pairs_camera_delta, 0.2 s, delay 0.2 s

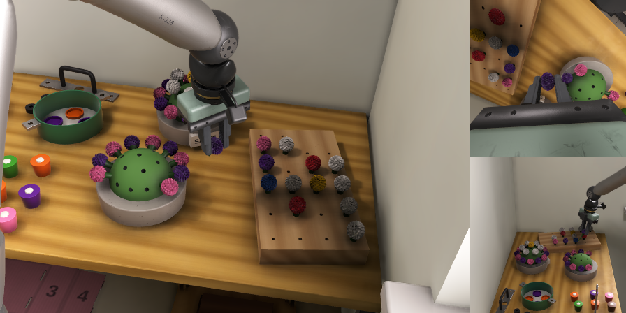R -34 -23 926, -1 67 74, -87 37 -34, 24. Camera 736, 4 -78 -62

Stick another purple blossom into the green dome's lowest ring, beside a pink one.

position x=-77 y=+38 z=-24 rotation rx=+12.3 ry=-1.7 rz=+13.3 grip=-3
